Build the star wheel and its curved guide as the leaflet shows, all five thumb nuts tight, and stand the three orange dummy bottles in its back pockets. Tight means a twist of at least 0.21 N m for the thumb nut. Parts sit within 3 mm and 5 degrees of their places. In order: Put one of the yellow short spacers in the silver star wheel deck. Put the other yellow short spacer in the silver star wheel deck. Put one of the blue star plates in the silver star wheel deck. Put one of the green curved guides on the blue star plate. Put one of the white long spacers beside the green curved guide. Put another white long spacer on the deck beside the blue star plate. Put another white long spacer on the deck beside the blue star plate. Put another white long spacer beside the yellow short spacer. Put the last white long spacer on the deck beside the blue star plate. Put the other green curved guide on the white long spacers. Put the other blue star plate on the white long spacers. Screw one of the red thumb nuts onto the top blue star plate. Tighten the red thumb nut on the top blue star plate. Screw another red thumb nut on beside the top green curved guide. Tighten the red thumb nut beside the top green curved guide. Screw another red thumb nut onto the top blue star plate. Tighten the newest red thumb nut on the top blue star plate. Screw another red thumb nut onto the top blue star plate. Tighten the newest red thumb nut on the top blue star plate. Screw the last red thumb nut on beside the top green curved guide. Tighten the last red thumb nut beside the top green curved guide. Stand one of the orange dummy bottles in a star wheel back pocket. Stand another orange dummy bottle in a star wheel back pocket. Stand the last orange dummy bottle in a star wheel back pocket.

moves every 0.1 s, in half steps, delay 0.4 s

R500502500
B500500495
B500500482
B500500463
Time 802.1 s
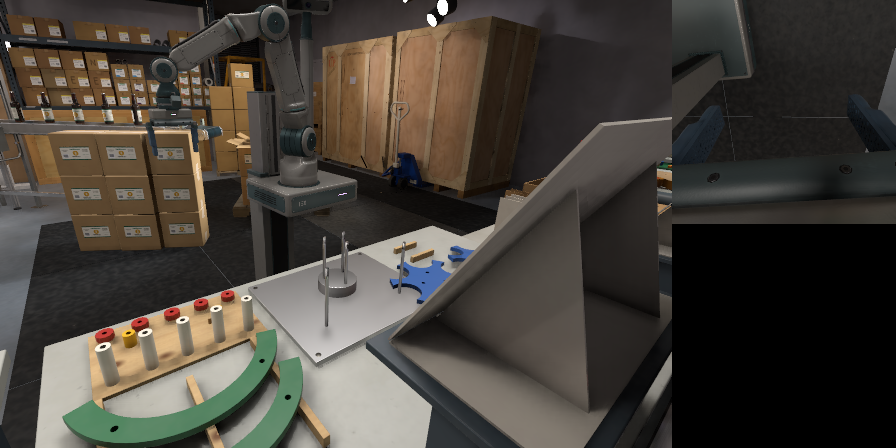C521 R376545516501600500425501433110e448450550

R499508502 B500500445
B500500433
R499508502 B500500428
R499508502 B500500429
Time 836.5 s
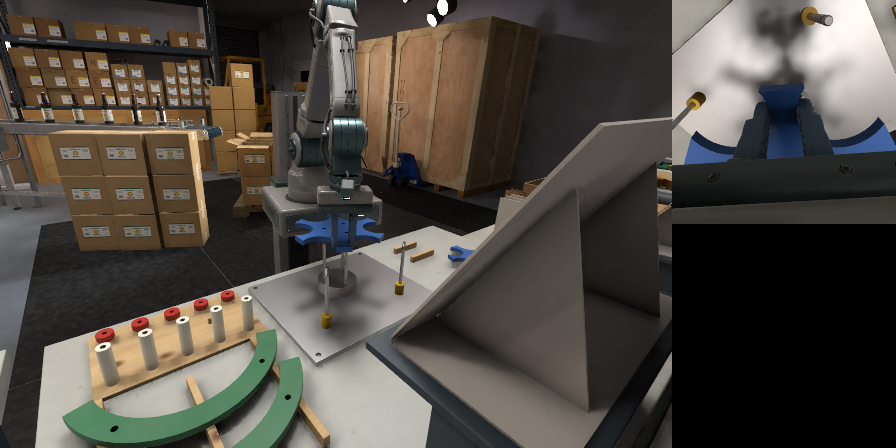C521 R504578418500600501401500489025e496457480

R500514500
R500518500
R499518502
R499518502
R500518500
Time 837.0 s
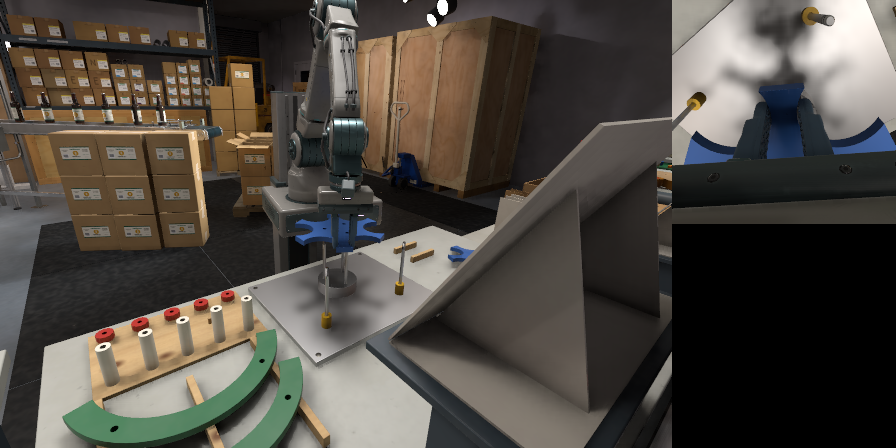C521 R504578418500600501401500489025e497457480

R500518500
R500516500
R499516502
R499518502
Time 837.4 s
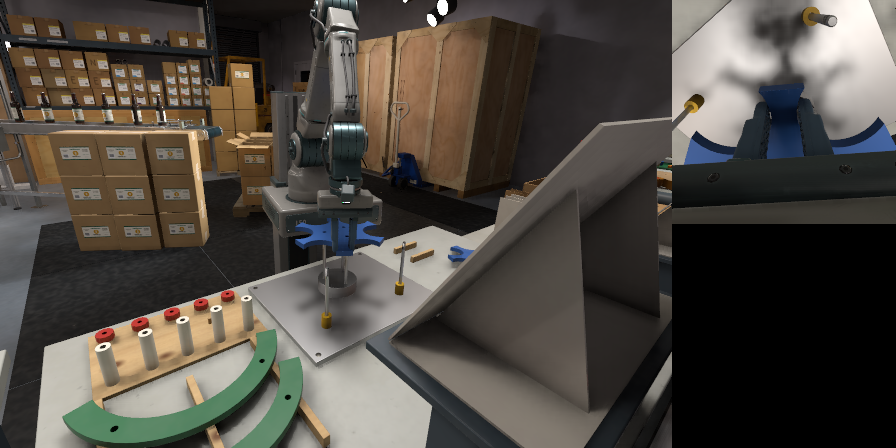C521 R504581418500600501401500489025e497458478

R499518502
R500518500
R500518500
R500518500
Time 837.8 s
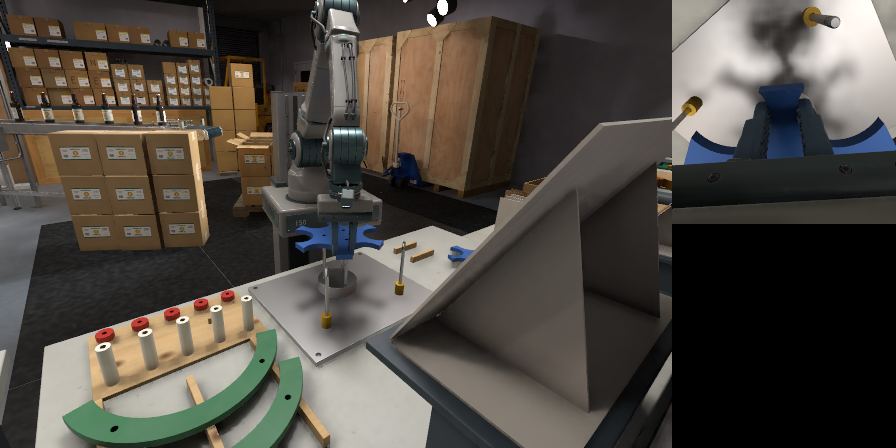C521 R504583418500600501401500489025e497459477

R499518502
R499516502
R500518500e509506495
R500518500
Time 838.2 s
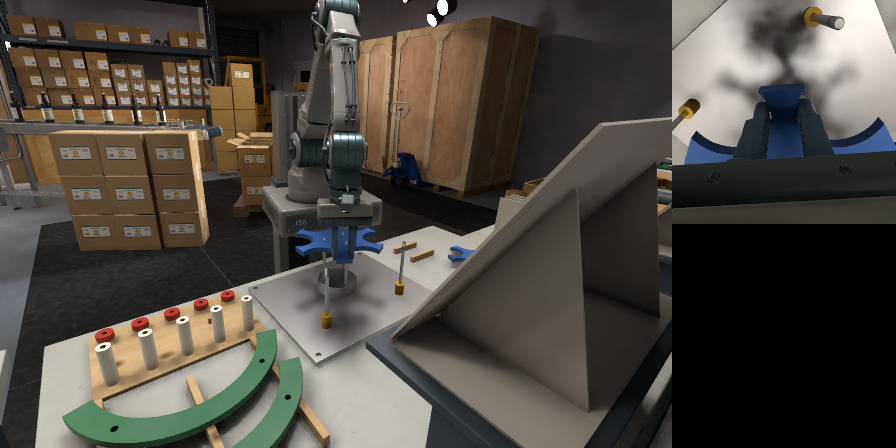C521 R504585418500600501401500489025e498460475

R502520501
R499518502
R499518502
R500518500
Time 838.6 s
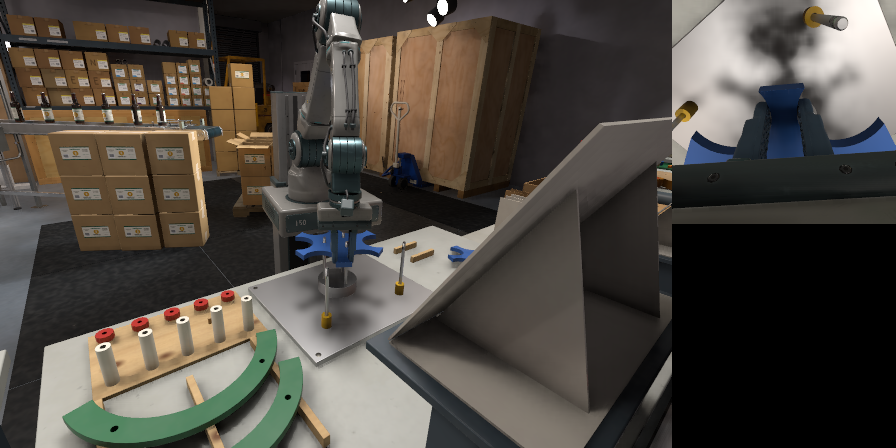C521 R504588418500600501401500489025e499461474

R500518500
R500518500
R499520502
R500520500
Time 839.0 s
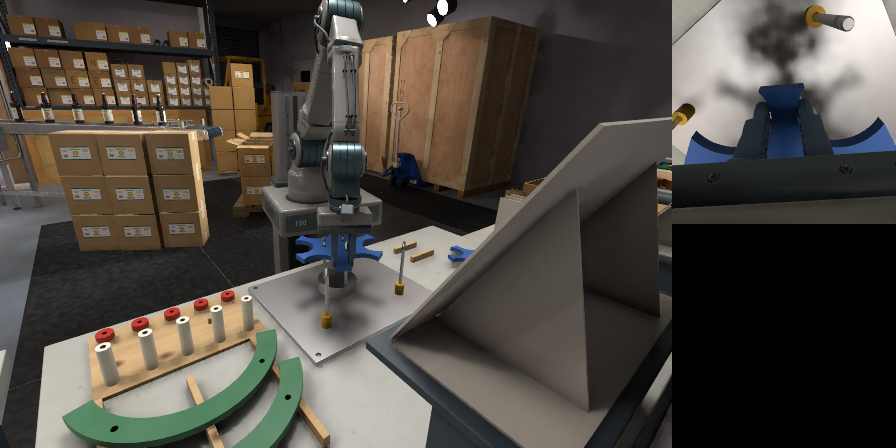C521 R504590419500600501401500489025e499462472

R500518500
R500518500
R499518502
R499520502
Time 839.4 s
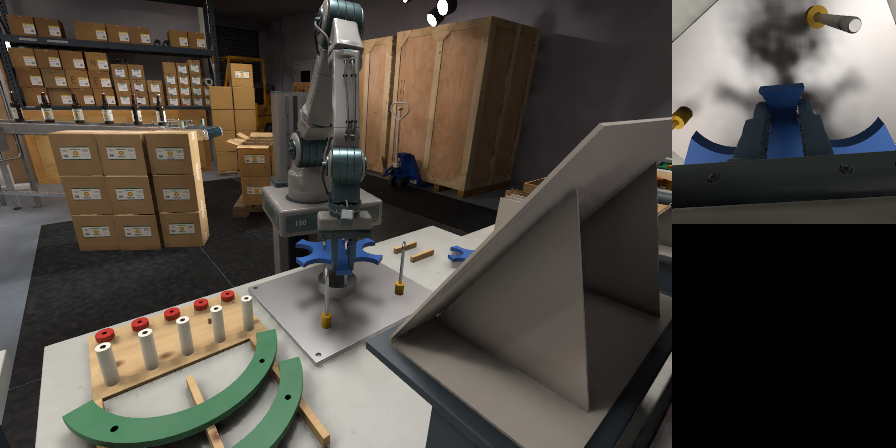C521 R504593419500600501401500489025e500464471

R500518500
R500518500
R500518500
R499520502
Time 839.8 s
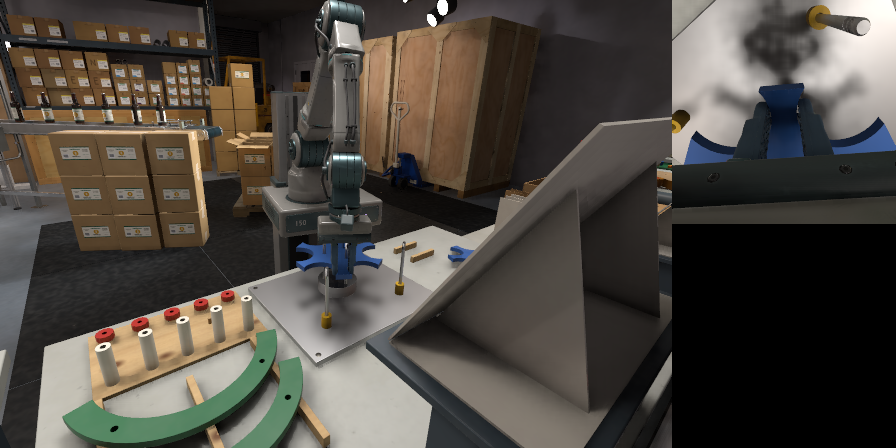C521 R504595419500600501401500489025e500465469

R499518502
R500518500
R500518500
R500518500
